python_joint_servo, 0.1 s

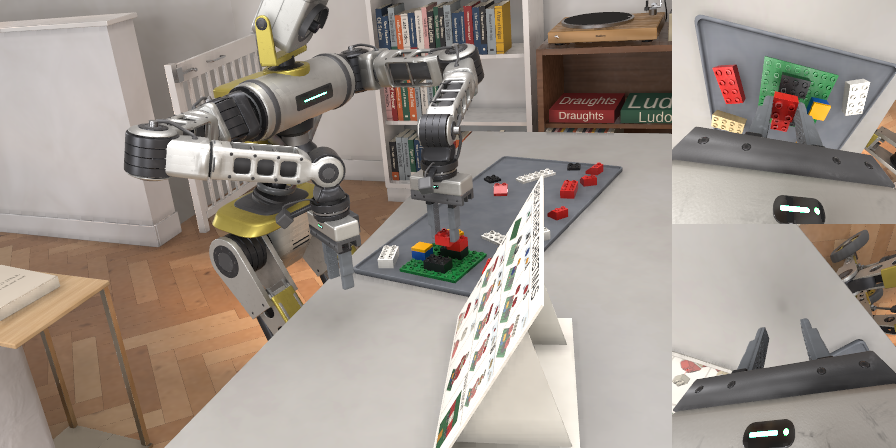R joints 113 66 -124 120 -88 75 -16, 371 -286 82, 0 0 -100, -92 40 0, 46. L joints 95 1 -102 76 98 -80 -15, 449 -55 84, 0 1 -100, -100 -3 0, 30. Torso joints 350. Base. Camera 1234 -1235 717, -62 69 -38, 77 62 -13
right.servo_j([1.970, 1.153, -2.157, 2.092, -1.544, 1.304, -0.271])
right.gripper.move(0.046)
left.servo_j([1.651, 0.025, -1.786, 1.319, 1.705, -1.390, -0.268])
left.gripper.move(0.030)
torso.move(0.350)
base.move(0.000, 0.000, 0.000)

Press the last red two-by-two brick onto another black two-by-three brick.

right.servo_j([1.969, 1.154, -2.158, 2.092, -1.545, 1.302, -0.271])
left.servo_j([1.619, -0.023, -1.814, 1.290, 1.686, -1.348, -0.250])
left.gripper.move(0.000)
